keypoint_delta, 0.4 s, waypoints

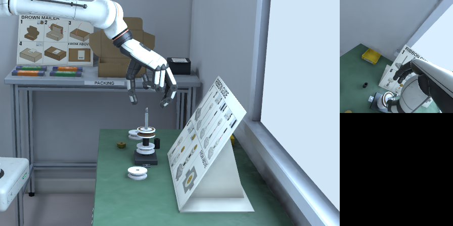R -48 430 1689, 0 100 0, 100 0 -7, 67, tips 21 23 176, 34 111 178, 9 111 178, -14 57 93, -31 55 85. Camera 621, 1 27 96, 100 -4 0

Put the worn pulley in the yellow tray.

R495542479493499501502501498t500500500r500500500l500500500
